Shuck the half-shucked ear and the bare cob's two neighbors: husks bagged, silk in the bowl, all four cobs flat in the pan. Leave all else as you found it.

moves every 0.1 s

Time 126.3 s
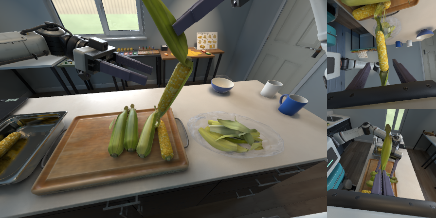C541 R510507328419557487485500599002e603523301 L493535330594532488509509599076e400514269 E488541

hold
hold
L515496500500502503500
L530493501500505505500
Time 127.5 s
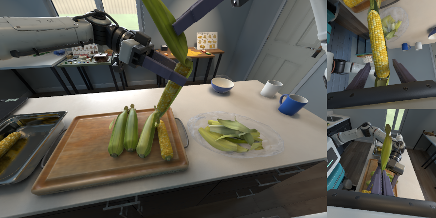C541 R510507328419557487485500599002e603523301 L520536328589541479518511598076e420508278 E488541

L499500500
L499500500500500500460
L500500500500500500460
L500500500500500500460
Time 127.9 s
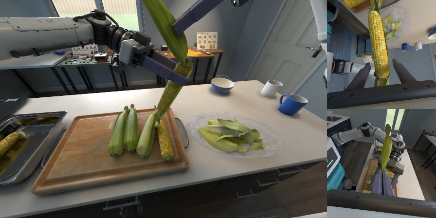C541 R510507328419557487485500599002e603523301 L520536328589541479518511598076e421508279 E488541

hold
L500500500500500500460
L500500500500500500460
R501500500501500500500 L500500500500500500460
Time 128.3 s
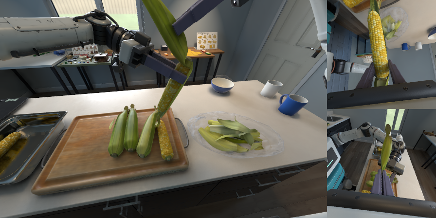C541 R510507328419557487485500599002e603523301 L520536328589541479518511598044e421508279 E488541

L500500500500500500460
R500499500 L500500500500500500460
hold
hold
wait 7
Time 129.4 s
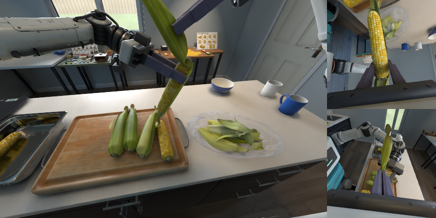C541 R510507328419557488485500599002e603523301 L520536328589541479518511598044e421508279 E488541

hold
hold
hold
hold
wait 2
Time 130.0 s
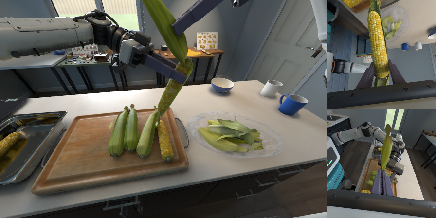C541 R510507328419557488485500599002e603523301 L520536328589541479518511598043e421508279 E488541

hold
hold
hold
hold
hold
hold
hold
L500500499
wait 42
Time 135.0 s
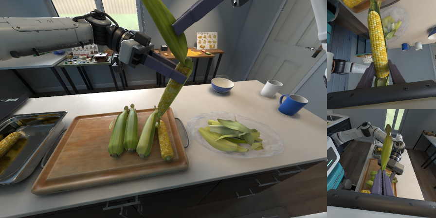C541 R510507328419557488485500599002e603523301 L520536328589541479518511598043e420508279 E488541

R501502498500501500500e506499496 L494504499502499505500
R503506497500503500500 L488508498503498510500
R504507496500505500500 L486509497503498512500
R504508497500505500500 L487509497503498512500
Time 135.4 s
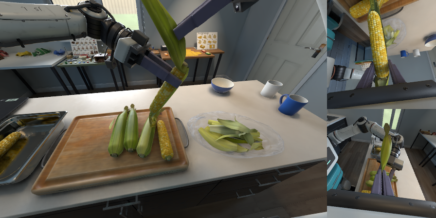C541 R511509327418557492490500600002e607524299 L516539327582554483513510599043e419503276 E488541

R504509498500504500500 L486509497503498512500
R503510498500504500500 L485509497504498512500
R503511497500505499500 L485508497504498512500
R504511497500505499500 L486508497503498512500
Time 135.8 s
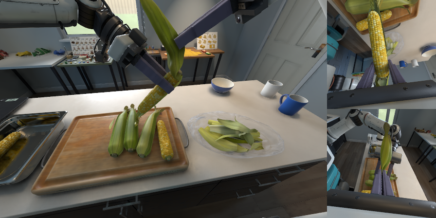C541 R512514325417556498497500600002e612527296 L510543326572569489508507599043e419496271 E488541

R504512498500504499500 L486508497503498512500
R503513499500504499500 L486508497504498512500
R502513499500505499500 L485508497504498513500
R502514498500505499500 L485507496503499513500
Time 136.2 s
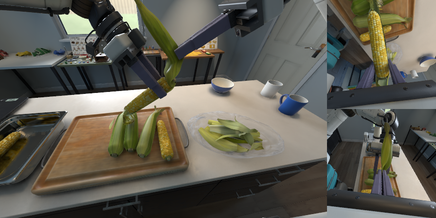C541 R512519324417556503504500600002e616530293 L504546325558582495504503600043e421489267 E488541

R502515498500505499500 L486507496503499512500
R502514498500504500500 L487506497503498511500
R501509499500503499500 L491503498502499507500
hold
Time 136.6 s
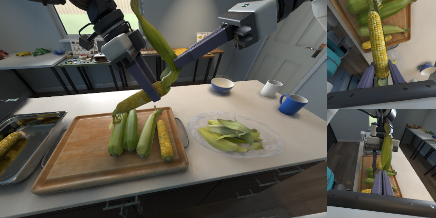C541 R512524323418556508509500600002e620532290 L499548324547588499502500600043e424484264 E488541

R502500501500500499500
hold
R502500501
R502500501
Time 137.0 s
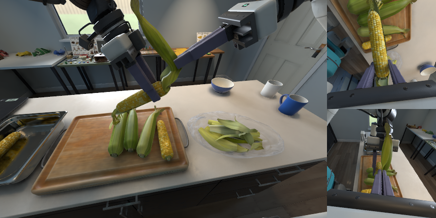C541 R512524324418556507509500600002e620532290 L499548324547588499502500600043e424484263 E488541

hold
hold
hold
hold
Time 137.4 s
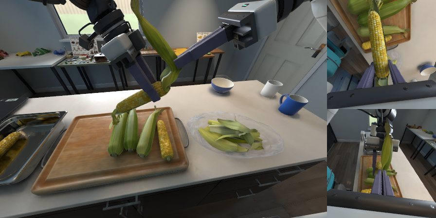C541 R512524324418556507509500600002e620532290 L499548324547588499502500600043e424484263 E488541

hold
hold
hold
hold
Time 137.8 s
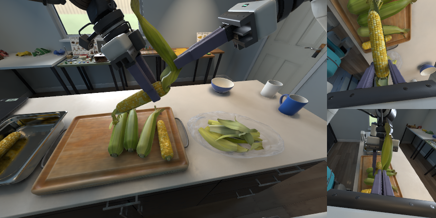C541 R512524324418556507509500600002e620532290 L499548324547588499502500600043e424484263 E488541

hold
R506495501
R511490501
R513486501
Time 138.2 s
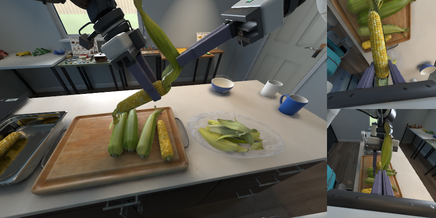C541 R514522323418556507508501600002e620531289 L500548324548588499501500600043e424483263 E488541

R514485501
R516485501
R519485501
R519486500e506494493 L496505500
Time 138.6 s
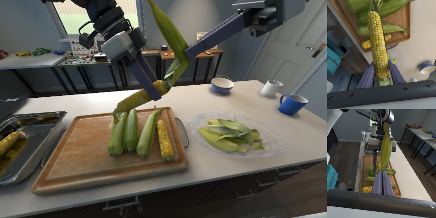C541 R519518323418557507509500600002e621530288 L500548324548588500502500600043e424483263 E488541

R518487501
R517488501
R518487501
R520485501
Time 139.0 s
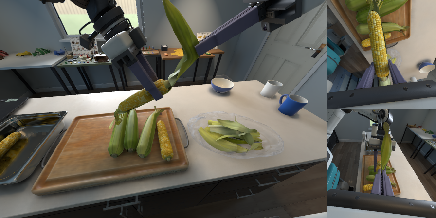C541 R524516323418557506508501600002e622530286 L501547324549587500501500600043e424484263 E488541

R521483501
R520484500
R518488500
R514493500
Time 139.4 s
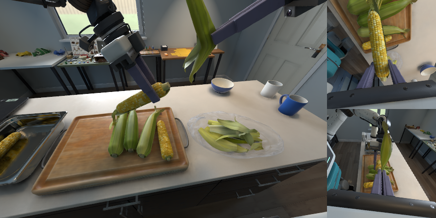C541 R532510323418557508509500600002e624528285 L499549324547588499502500600043e424484264 E488541

R513493500
R513492499
R512493499
R508496500
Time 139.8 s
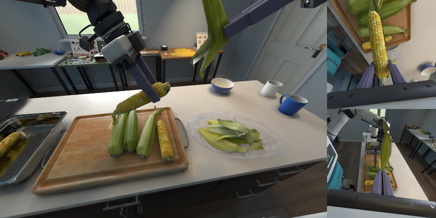C541 R537507323418557507509500600002e624527284 L499549324547588499502500600043e424484264 E488541

hold
hold
hold
hold
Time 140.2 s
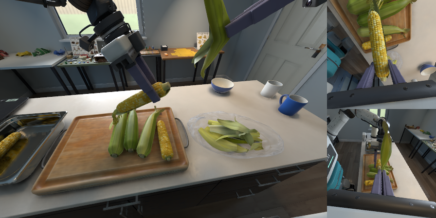C541 R538507323418557507509500600002e624527284 L499549324547588499502500600043e424484264 E488541

hold
hold
hold
hold
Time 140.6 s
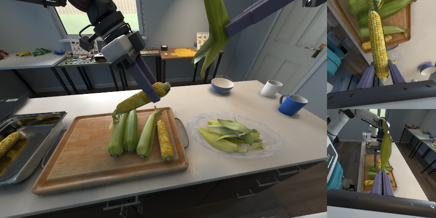C541 R538507323418557507509500600002e624527284 L499549324547588499502500600043e424484264 E488541

hold
hold
hold
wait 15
R516520502498502490500 L504495500501499493500
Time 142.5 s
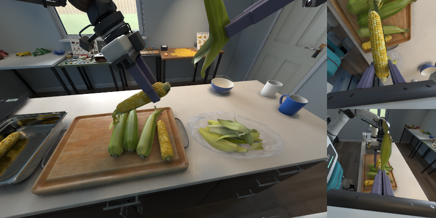C541 R538508323419559507509500600002e624527284 L500549324548588499502500600043e424484264 E488541

R531541505497503481500 L508491501501498486500
R537548506496503478500e505499493 L508489502501497483500
R537549505495503477500 L508489502501498482500
R538548505496503477500 L508488501500498482500
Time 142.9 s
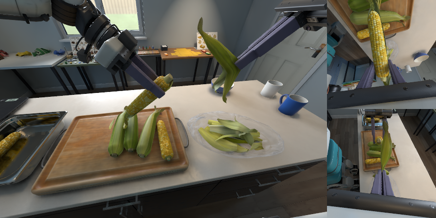C541 R555529326443582506515502599002e626527281 L503544325569572503498498600043e413489263 E488541

R538547505496503477500 L508488501500498483500e479515499
R538546505496503477500 L508489502501498483500
R539546504496503477500 L507488502501497483500
R538547505496503477500e502501497 L506488502501497483500
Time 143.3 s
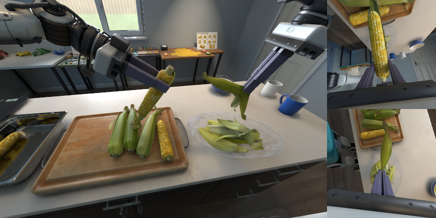C541 R572550328474597503520503598002e627529280 L507539325586551507493498600043e403497263 E488541

R535547504496503477500e502499497 L507487501501498482500
R529546503496503479500e501503499 L507487501501498482500
R523546503497502481500 L506488502500498483500
R515545502497502483500 L505488502500498483500
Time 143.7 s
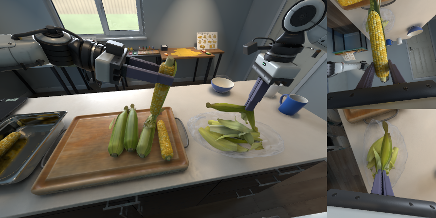C541 R584570330505600497524501597002e628530280 L510533326596527510490499599043e396510263 E488541

R507544501497502485540 L505488501501498484500
R502544500498502487540 L502492501501498490500
R500542500498502488540
R498537497496500491540 L500501499
